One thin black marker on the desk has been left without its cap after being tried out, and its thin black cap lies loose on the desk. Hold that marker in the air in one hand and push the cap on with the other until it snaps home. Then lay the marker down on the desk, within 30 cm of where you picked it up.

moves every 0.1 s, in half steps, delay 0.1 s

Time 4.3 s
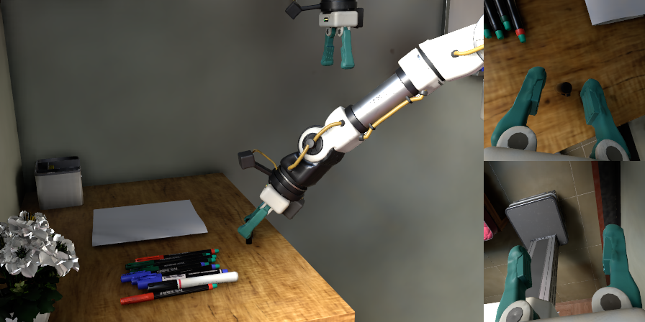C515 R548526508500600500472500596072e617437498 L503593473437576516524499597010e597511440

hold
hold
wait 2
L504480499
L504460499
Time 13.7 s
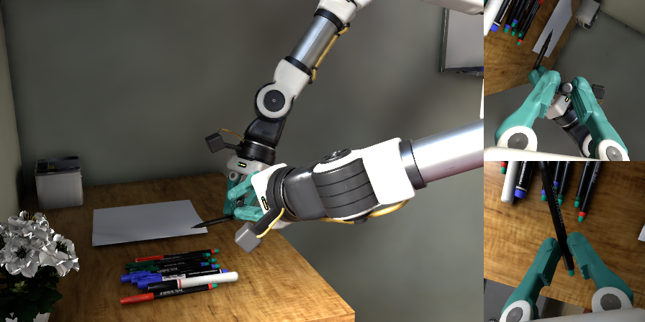C515 R498583462466589470424492564007e568481497 L500565427440534572466407516009e602517374

R508474511500460510500
R510474508499458508500
R508474511497458509500
R508474509498460511500
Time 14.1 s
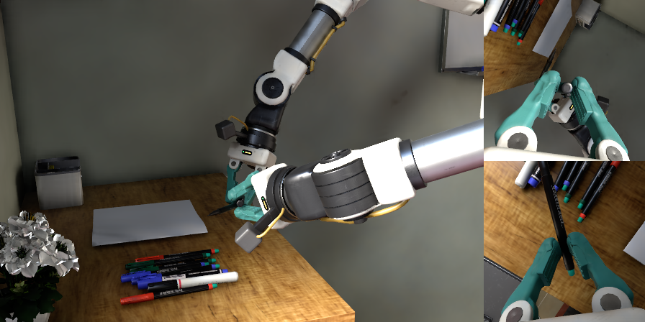C515 R500578464470587462410487541007e569480507 L500565427440534572466407516009e602517374

R508476511498460511500
R510476508500460510500
R509476504499462508500
R508476497499466508500
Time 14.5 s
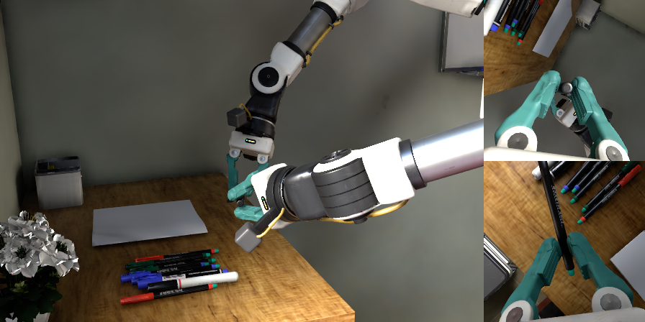C515 R501574466475585454403480516007e571481515 L500565427440534572466407516009e602517374

R507480480499476506500
R504486469
R503492473
hold
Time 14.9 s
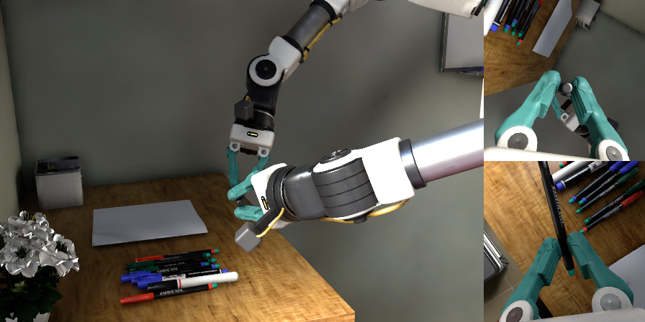C515 R501571462478584451403478506007e571481515 L500565427440534572466407516009e602517374

R502498500500500500500
R502498502
hold
L503498504
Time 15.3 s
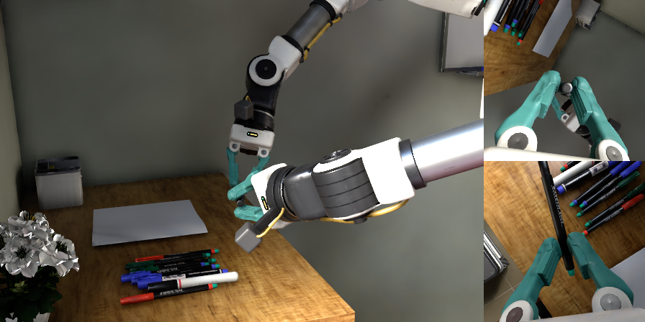C515 R501571461478584451403478506007e571481515 L500565427440534572466407516009e602517374

L501500514502500500500
L501500526
L502502534502500500500
L503502536
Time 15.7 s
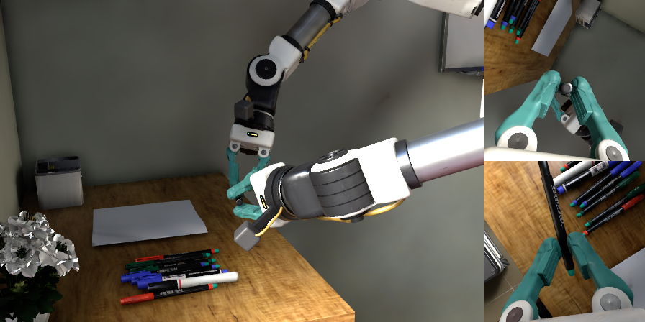C515 R501571461478584451403478506007e571481515 L500566432440534572466407515009e601518376

L504504536
L504504534
L505502528
L504500522
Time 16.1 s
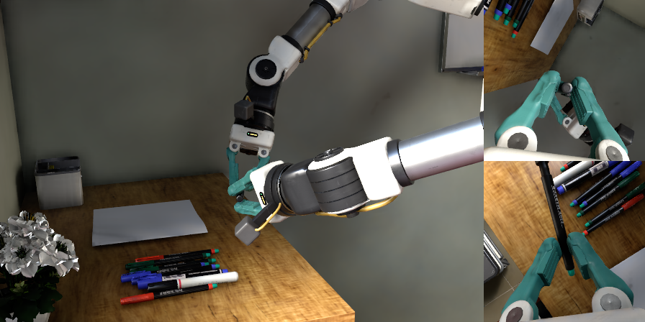C515 R501571461478584451403478506007e571481515 L500567438440534572466407515009e600519378

L503500518
L503500516
L503500518
L505500517
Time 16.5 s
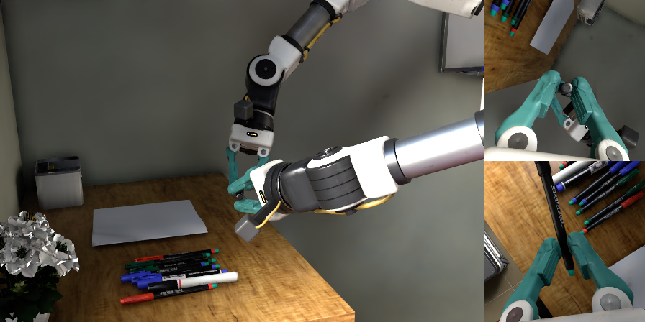C515 R501571462478585452403478506007e571481515 L500567440439534572466407515009e600519379

L505500517
L505500517
hold
L505500515
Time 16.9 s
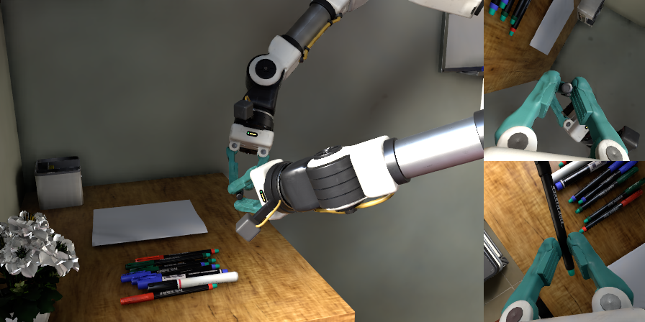C515 R501571463478585452403478506007e571481515 L500567441439534572466407515009e600519379

L505500515
hold
L505500515
hold
L505500515
hold
L504500513
L505498505
L506496497
L504496491
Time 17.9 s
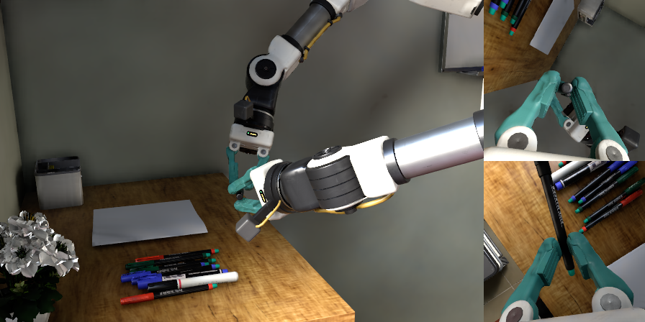C515 R501571462478585452403478506007e571481515 L500567440440534572466407515009e600519379

L502496489
L503496491
L501496492
hold
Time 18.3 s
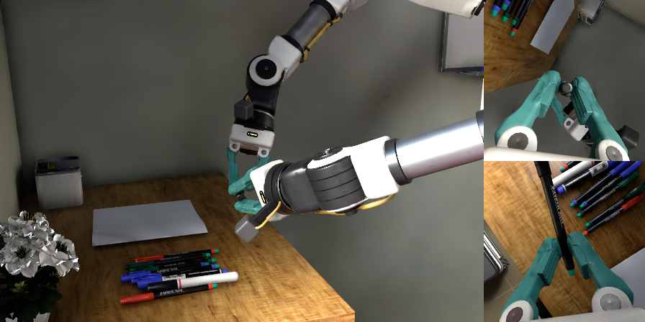C515 R501571461478584451403478506007e571481514 L500567439440534573466407515009e600519378

hold
hold
L503496495500498502524
hold
hold
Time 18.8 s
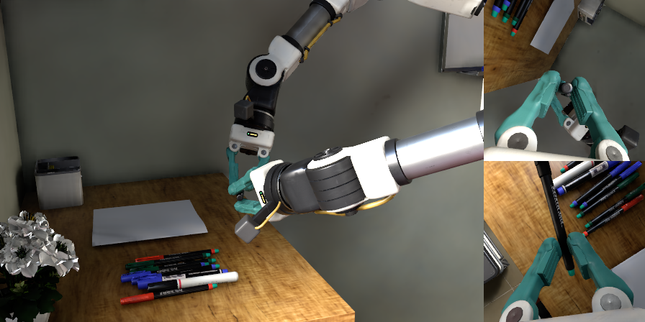C515 R501571461478584451403478506007e571481515 L500567439440534572466407515009e600519378

L501496496502500500500
hold
hold
R501498508 L507496495
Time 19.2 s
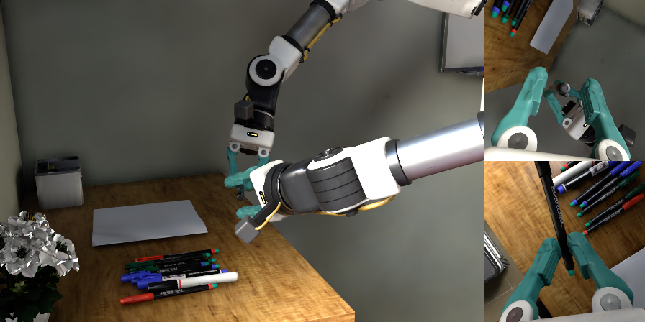C515 R501571461478584451403478506007e571481515 L500567438440533573466407514033e600519378

R502502524500502500500e498502502 L515492483
R500508535500510498500e501502506 L533482468
R494516534501522494500 L553472456
R488520525501532492500 L571464453
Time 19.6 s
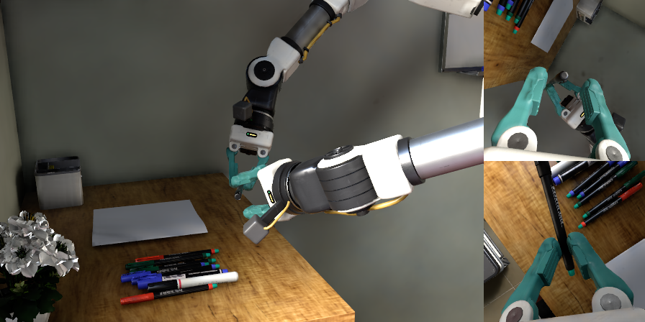C515 R501573467476585452403480512007e571481516 L505564433440533572466407514033e605517370

R484522515501538492500 L582462459
R483522509501540492500 L578466470
R483522505500540490500 L562474481
R483522505500540490500 L537482489
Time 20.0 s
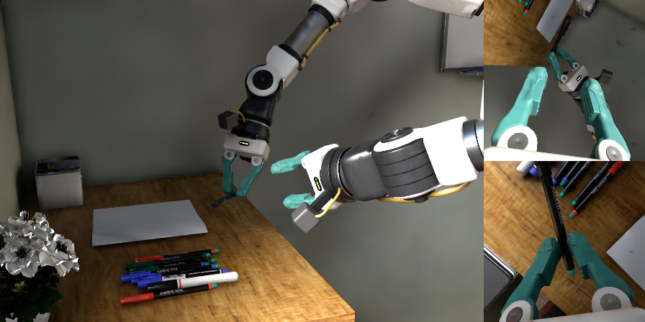C515 R497578469471586459408486537007e569482511 L519558427439533572466407514033e616511358

R483522507503540491500 L518492497
R483522507503542491500
R485522507502542489500
R485522505500542490500
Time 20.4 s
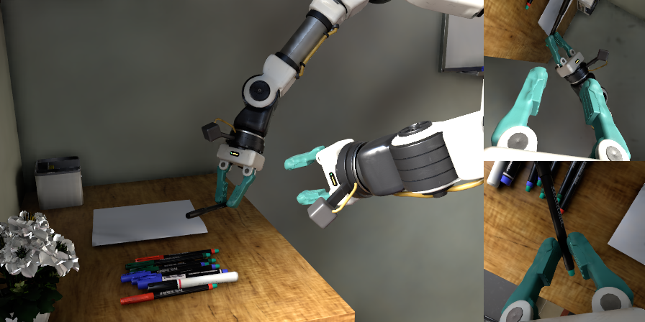C515 R494583470467589468420492560007e568484503 L521557426440533573466407514033e617510356

R485522507501540492500
R485522507501540492500
R485522507500540490500
R485522507500540490500
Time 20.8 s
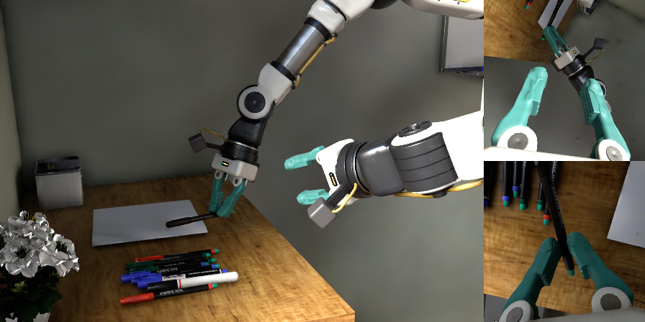C515 R490587472466591477439497579007e566488495 L521557426440533573466407514033e617510356

R485522507502540489500
R487520504503538491500
R489520504501534494500
R492524503501526496500
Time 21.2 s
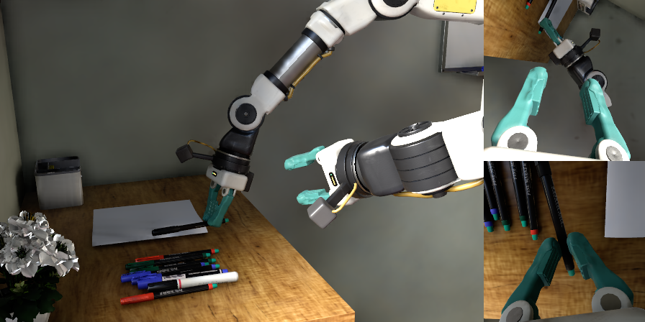C515 R487592473467593486460499592007e566494487 L521557426440533573466407514033e617510356

R497528505500516498500
R500530502500508498500
R502530502
R502522500
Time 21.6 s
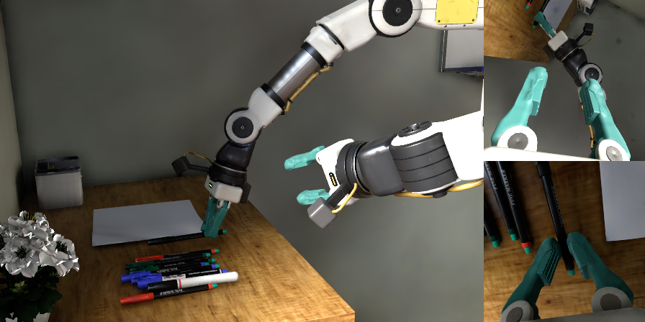C515 R486598473468594489468500595007e566501486 L521557426440533573466407514033e617510356

R502510502
hold
hold
hold
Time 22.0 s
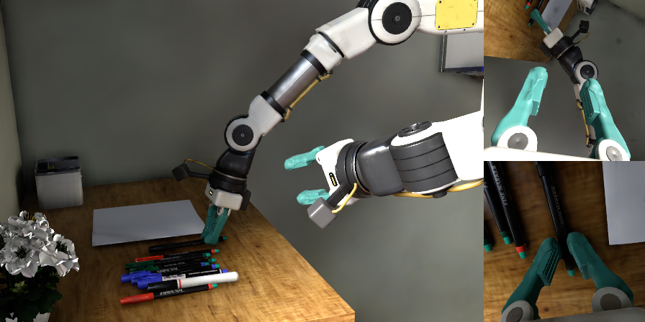C515 R486599473468594489468500595007e566503486 L521557426440533573466407514033e617510356

R502498500500500500519
hold
hold
hold
hold
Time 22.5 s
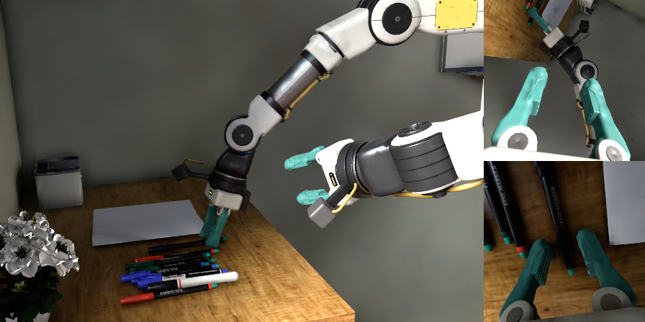C515 R486599473468594489468500595026e566503486 L521557426440533573466407514033e617510356

hold
R502490500
R502476500
R504454501
R509432503
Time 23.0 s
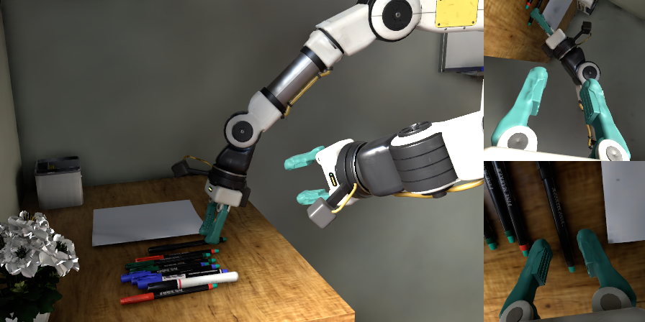C515 R486596473468594489468500595026e566499486 L521557426440533573466407514033e617510356

R513414506
R519408505
R520418507
R515438503
